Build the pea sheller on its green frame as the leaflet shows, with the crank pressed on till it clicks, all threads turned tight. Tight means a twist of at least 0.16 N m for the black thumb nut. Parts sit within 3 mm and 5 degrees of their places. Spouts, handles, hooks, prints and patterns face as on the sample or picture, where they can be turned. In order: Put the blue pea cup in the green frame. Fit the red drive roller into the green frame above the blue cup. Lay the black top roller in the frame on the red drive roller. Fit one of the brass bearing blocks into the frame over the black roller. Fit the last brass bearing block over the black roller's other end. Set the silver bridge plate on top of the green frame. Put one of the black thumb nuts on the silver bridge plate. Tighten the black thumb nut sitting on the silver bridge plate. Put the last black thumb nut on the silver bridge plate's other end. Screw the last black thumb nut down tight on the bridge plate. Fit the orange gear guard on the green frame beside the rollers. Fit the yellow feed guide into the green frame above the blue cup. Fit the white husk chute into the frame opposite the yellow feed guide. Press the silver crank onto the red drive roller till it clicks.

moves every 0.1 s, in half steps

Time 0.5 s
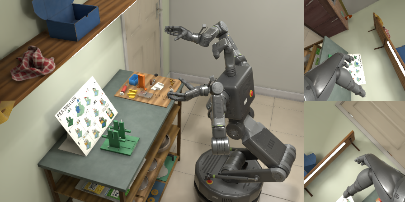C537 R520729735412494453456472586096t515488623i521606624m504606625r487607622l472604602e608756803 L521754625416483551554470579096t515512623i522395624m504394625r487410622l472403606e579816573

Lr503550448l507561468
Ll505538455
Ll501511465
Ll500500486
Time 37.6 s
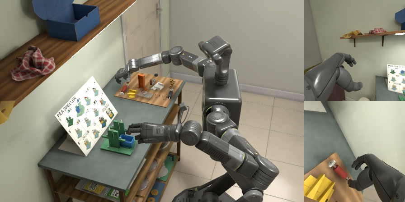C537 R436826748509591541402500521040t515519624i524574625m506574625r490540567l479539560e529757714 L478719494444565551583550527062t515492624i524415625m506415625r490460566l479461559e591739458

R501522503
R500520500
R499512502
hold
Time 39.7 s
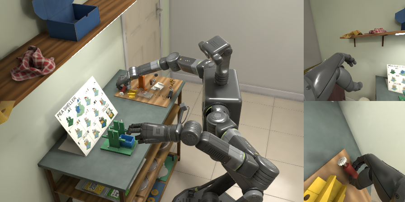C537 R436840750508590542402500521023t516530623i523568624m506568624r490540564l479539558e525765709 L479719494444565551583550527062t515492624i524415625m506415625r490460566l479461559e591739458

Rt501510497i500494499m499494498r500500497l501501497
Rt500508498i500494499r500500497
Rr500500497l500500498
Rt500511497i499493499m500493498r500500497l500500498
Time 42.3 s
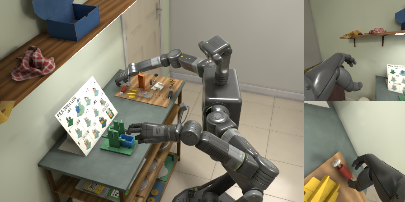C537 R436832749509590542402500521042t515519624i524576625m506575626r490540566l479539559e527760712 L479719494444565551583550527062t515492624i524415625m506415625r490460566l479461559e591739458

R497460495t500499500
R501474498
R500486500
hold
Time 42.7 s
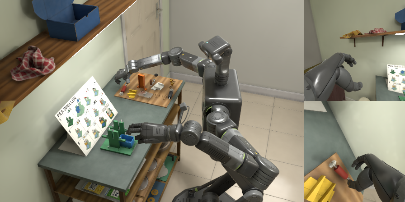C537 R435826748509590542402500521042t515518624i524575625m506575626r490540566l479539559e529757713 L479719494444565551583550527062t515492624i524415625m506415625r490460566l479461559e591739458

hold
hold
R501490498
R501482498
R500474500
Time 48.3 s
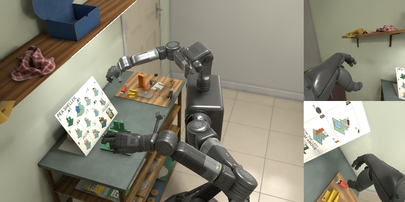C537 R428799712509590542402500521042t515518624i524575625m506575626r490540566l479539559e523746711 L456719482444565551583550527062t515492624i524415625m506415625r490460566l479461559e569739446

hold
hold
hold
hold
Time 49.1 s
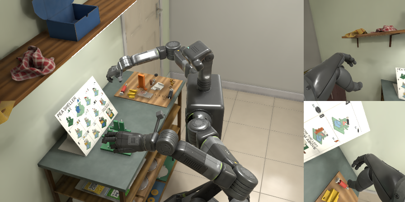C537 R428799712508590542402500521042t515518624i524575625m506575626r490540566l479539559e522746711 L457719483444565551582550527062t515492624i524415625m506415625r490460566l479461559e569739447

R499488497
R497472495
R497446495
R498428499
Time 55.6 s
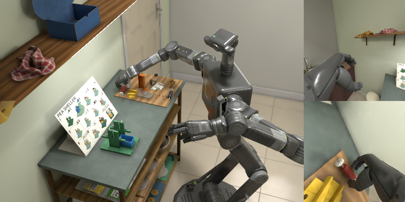C537 R435837749509590542402500521040t515519624i524574625m506574626r490540566l479539559e524757732 L516719493433565535573550547062t515492624i524415625m506415625r490460566l479461559e634739487

R499518502t500503500i500498500m500498499
R499514502t500510498i499495499m500495498r500500498l500501498
Rt500501500i500499500m500499500r500500501l500501500
Rt500506499i499496499m500496499r500500499l500500499
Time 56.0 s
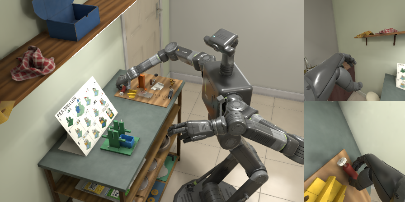C537 R435839750509590542402500521028t515526623i523569625m506569624r490540565l479539559e524758731 L516719493433565535573550547062t515492624i524415625m506415625r490460566l479461559e634739487

Rt500496501i500501501m500501501r500500501l500500501
Rt500502501i500497501m500496501
Ri500497501
Rt500504500i500494500m500495500
Rt500505500i500493500m500494500
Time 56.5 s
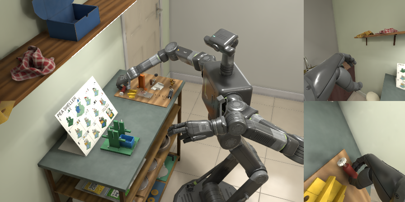C537 R435839750509590542402500521024t515527624i523566626m506566625r490540566l478539559e524758731 L516719493433565535573550547062t515492624i524415625m506415625r490460566l479461559e634739487

Rt500505500i500494500m500495500
Rt500503499i500497499m500499499
Rt501512496i499494497m500496497r500501498l501500499
Rt502520493i499491496m500492496r500500497l501500497
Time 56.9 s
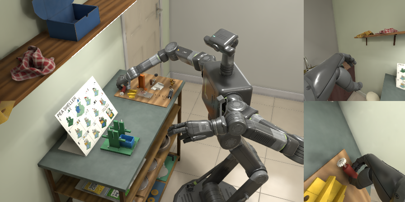C537 R435839750509590542402500521022t515527624i524564626m506564625r490540565l478539559e524758731 L516719493433565535573550547062t515492624i524415625m506415625r490460566l479461559e634739487

R498500499t501516496i499493498m500494498r500500497
Rt501514496r500500497l501500497
Rr500500497
Ri499492498l500500498
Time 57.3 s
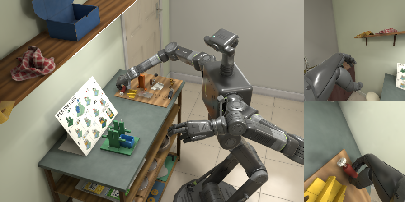C537 R435839750509590542402500521021t515528624i524564626m506564625r490540561l479540555e524758731 L516719493433565535573550547062t515492624i524415625m506415625r490460566l479461559e634739487

Rr500500497l500500498
R498498499
R498488499r500501497l500501498
R501472498
R504444495
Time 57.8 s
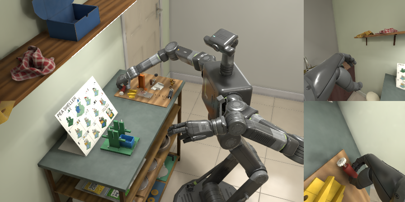C537 R435837749509590542402500521021t515528624i524564626m506564625r490541558l478540553e524757732 L516719493433565535573550547062t515492624i524415625m506415625r490460566l479461559e634739487

R509422486r500501499l500501498
R520408467499502502500t502515496m499493497
R531408445500502506500t502517495i498490497m499492497r500501499l500501499
R538414424501502509500t502519494i498489496m500491496r499501499
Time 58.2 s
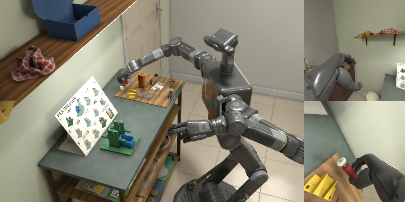C537 R439821744508590542402498522020t516529624i524564626m506564625r490542557l478541551e531752737 L516719493433565535573550547062t515492624i524415625m506415625r490460566l479461559e634739487

R539426410503504509500t502520493r499502499
R534436398503504509500
R530446392501504509500
R523454387501504509500
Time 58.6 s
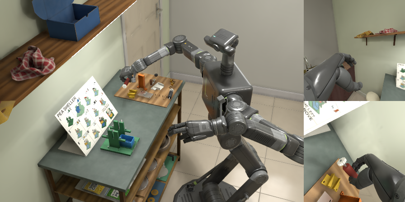C537 R446808725502590544403490524020t516529624i524564625m507564625r489543556l478542551e535749739 L517719493433565535573550547062t515492624i524415625m506415625r490460566l479461559e634739487

R521462382502504507500
R515466381502504507500e443494468
R511470379502504507500
R505474379502502507500
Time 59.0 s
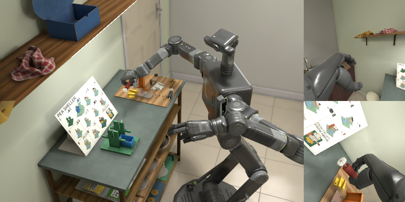C537 R449801703498589545405484526020t516529624i524564625m507564625r489543556l478542551e526749733 L517719493433565535573550547062t515492624i524415625m506415625r490460566l479461559e634739487

R504478377502502507500
R499482377502502507500
R495484378502504507500
R491488377e417482407
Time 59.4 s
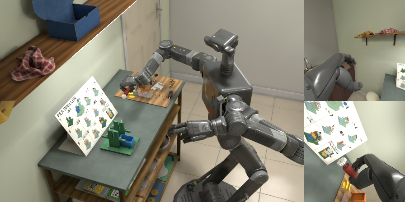C537 R450798682494589546406480527020t516529624i524564625m507564625r489543556l478542551e510750721 L516719493433565535573550547062t515492624i524415625m506415625r490460566l479461559e634739487

R489490376503502505500e419458395
R486490377502502507500e427442385 Le498502499
R485494381502502507500e440444378
R481496380502502507500e450442367
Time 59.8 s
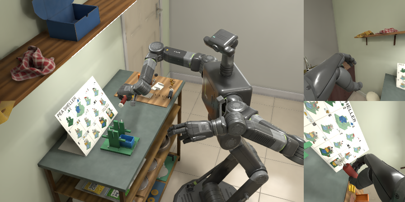C537 R447796655491587548408475529020t516529624i524564625m507564625r489543556l478542551e495741699 L516719493433565535573550547062t515492624i524415625m506415625r490460566l479461559e634740487

R479502381502502507500e461444358
R476506382501504509500e473456354
R473508385501504509500e483486363
R474516390501502509500e490516374
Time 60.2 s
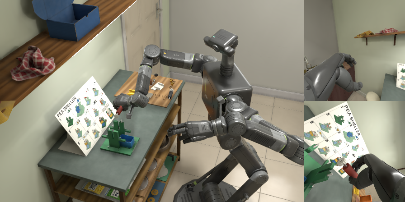C537 R442797631487586550410469530020t516529624i524564625m507564625r489543556l478542551e489733671 L516719492433565535573550547062t515492624i524415625m506415625r490460566l479461559e634739487

R474524403502502507500
R479530423
R484528448
R491526472
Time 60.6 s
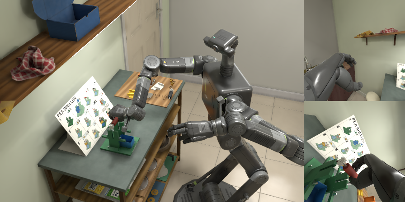C537 R437802615486585551411466531020t516529624i524564625m507564625r489543556l478542551e489739653 L516719492433565535573550547062t515492624i524415625m506415625r490460566l479461559e634739487

R496520488
R499510497
R500504500
hold
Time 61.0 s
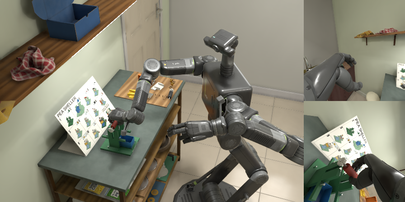C537 R437805613485585551411466531020t516529624i524564625m507564625r489543556l478542551e489741650 L516719493433565535573550547062t515492624i524415625m506415625r490460566l479461559e634739487

hold
hold
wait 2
R501498504
R500498506
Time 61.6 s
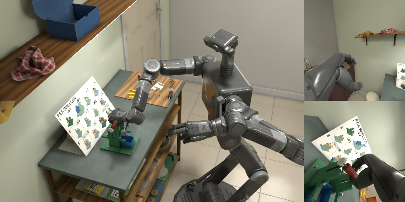C537 R437805613485585551411466531020t516529624i524564625m507564625r489543556l478542551e489741650 L516719493433565535573550547062t515492624i524415625m506415625r490460566l479461559e634739487

hold
hold
hold
R504498501499496502500
R504502501499494502500
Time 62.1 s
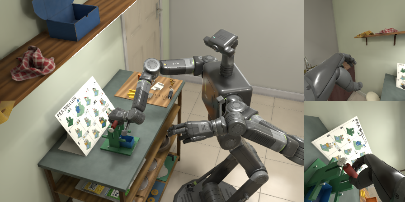C537 R437805613484585550411466529020t516529624i524564625m507564625r489543556l478542551e489741651 L516719492433565535573550547062t515492624i524415625m506415625r490460566l479461559e634739487

R503506503
R501508503500498500500
R501512503
R501514503
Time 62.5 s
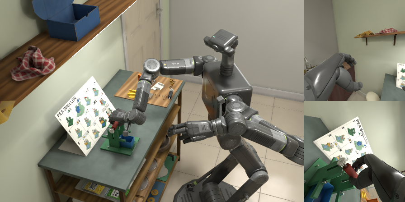C537 R437807613483585550410465528020t516529624i524564625m507564625r489543556l478542551e489742652 L516719493433565535573550547062t515492624i524415625m506415625r490460566l479461559e634739487

R501518503
R499520502
R499528502
R499536502
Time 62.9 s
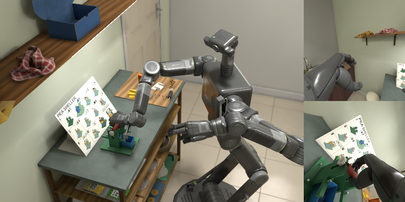C537 R437812613483585550410466528020t516529624i524564625m507564625r489543556l478542551e489744651 L516719493433565535573550547062t515492624i524415625m506415625r490460566l479461559e634739487

R499540502
R501538503
R502534501
R502524501
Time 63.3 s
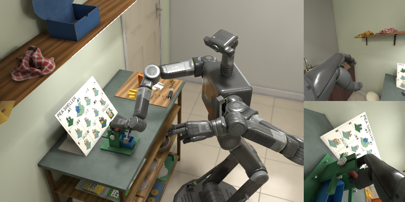C537 R437819613483585550411465528020t516529624i524564625m507564625r489543556l478542551e489749649 L516719492433565535573550547062t515492624i524415625m506415625r490460566l479461559e634739487

R500518500
R499514502
hold
R501502503
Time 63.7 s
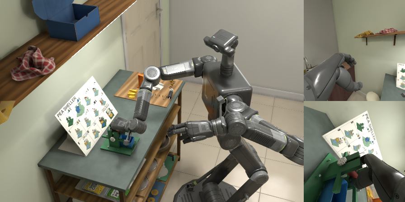C537 R437822613483585550410465528020t516529624i524564625m507564625r489543556l478542551e490752648 L516719493433565535573550547062t515492624i524415625m506415625r490460566l479461559e634739487

hold
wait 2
Rt501510498i499494499m499496499
Rt501500500i500499500m500499500
Rt500499500i500501500m500501500
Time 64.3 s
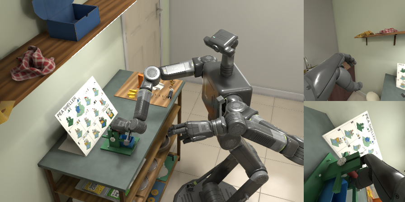C537 R437822613483585550410465528022t516528624i524565626m506564625r489543556l478542551e490752648 L516719493433565535573550547062t515492624i524415625m506415625r490460566l479461559e634739487

Rt500499500i500502500m500502500
Rt500499500i500502500m500502500
Rt500498500i500503500m500503500
Rt500497500i500503500m500503500
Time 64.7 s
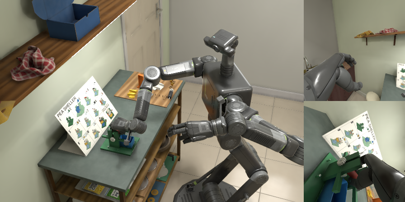C537 R437822613483585550410465528027t516526624i524568626m506567625r489543556l478542551e490751648 L516719492433565535573550547062t515492624i524415625m506415625r490460566l479461559e634739487

Rt499498500i500503500m500503500r500499502l500499501
Rt499498500m500502500r500498506l501498505
Rr500499504l500499504
Rm500501500r501497504l501498504
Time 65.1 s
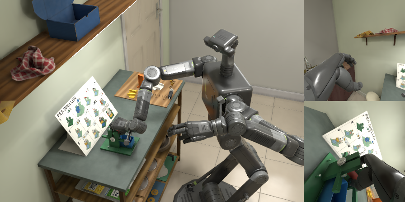C537 R437822613483585550410465528032t515523624i524570626m507570625r490542561l478540555e490751648 L516719493433565535573550547062t515492624i524415625m506415625r490460566l479461559e634739487

Rr501498504l501498503
R499492502l501499503
R500480500r500500502
R503460497t500496500i500504499m500504500r499500502l500500501
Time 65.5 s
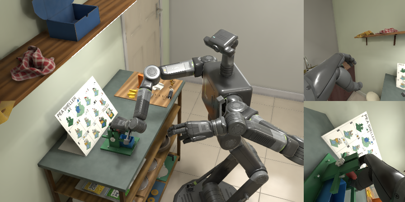C537 R437820613483585550410465528032t515523624i524570626m507570625r491539564l479539558e489751649 L516719493433565535573550547062t515492624i524415625m506415625r490460566l479461559e634739487

R506438496l500500501
R511418506500502500500i500503500r500501501l500500501
R520404523500508500500r500501501
R527408539499520497500
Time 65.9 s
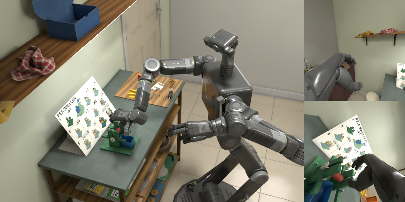C537 R440804615484585551412465531040t515520624i524574625m507574625r490540566l478539559e489741652 L516719492433565535573550547062t515492624i524415625m506415625r490460566l479461559e634739487

R532426549495538496500
R533448553495552496500
R533462558493558496500e502476507
R536470563493560496500e507454504
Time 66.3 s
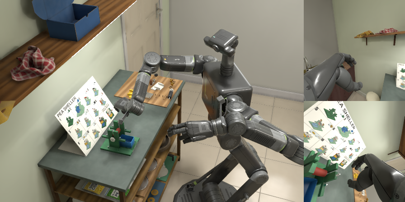C537 R448794625503587549426469560040t515519624i524574625m507574625r490540566l478539559e489735657 L516719493433565535573550547062t515492624i524415625m506415625r490460566l479461559e634739487

R538474568493560496500e510442508
R543480572494560498500e512444515
R545484579494560498500e511450529
R548490584492560499500e511458544
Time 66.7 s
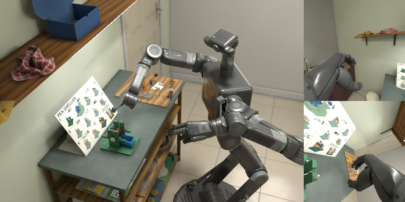C537 R457790639522589540455473585040t515519624i524574625m507574625r490540566l478539559e491724660 L516719492433565535573550547062t515492624i524415625m506415625r490460566l479461559e634739487

R550494589492560499500e510466558
R553500592492560499500e510478571
R555502593493558502500e512486584
R557508595493558502500e515496594
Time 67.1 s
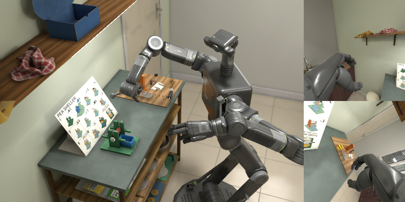C537 R468791655533591523492478597040t515519624i524574625m507574625r490540566l478539559e494718674 L516719493433565535573550547062t515492624i524415625m506415625r490460566l479461559e634739487

R559510596493560502500e521500602
R560516598495560503500
R560518598494558504500
R560522598494558504500
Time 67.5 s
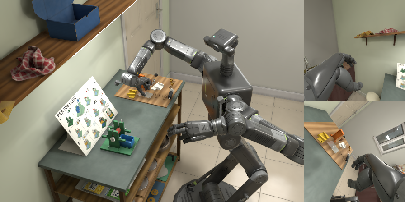C537 R478793671537593507526482595040t515519624i524574625m507574625r490540566l478539559e499719695 L516719493433565535573550547062t515492624i524415625m506415625r490460566l479461559e634739487

R560522596494560504500
R561524594496558505500
R559528594498558506500e573522603
R558530591498558506500e584534602 L499498502
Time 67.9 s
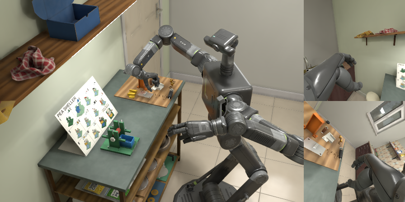C537 R492799691531594489566487574040t515519624i524574625m507574625r490540566l478539559e512723718 L516719493433565535573550547062t515492624i524415625m506415625r490460566l479461559e634739487

R557532587498556506500e593556601
R558534585497556508500e607580602
R555536582499556508500e610584586
R552538579500560506500e612578569
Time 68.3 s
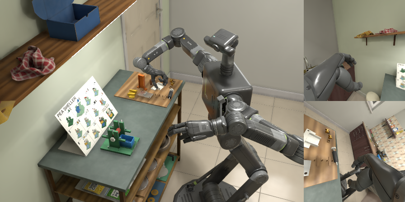C537 R501805704521595478587492548040t515519624i524574625m507574625r490540566l478539559e532736736 L517719493433565535573550547062t515492624i524415625m506415625r490460566l479461559e634739487

R549540574502558507500e607566553
R545540566502558507500
R543538561504558508500
R540542558504558506500e587530519 Le499500502
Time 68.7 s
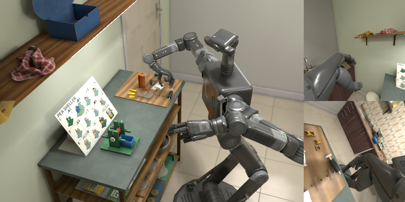C537 R511813718506596473599497510040t515519624i524574625m507574625r490540566l478539559e552748745 L517719493433565535573550547062t515492624i524415625m506415625r490460566l479461559e634740487

R538548555504556506500e578518514
R534552549503544503500e559506507
R528558541503528503500e539500505
R520554528
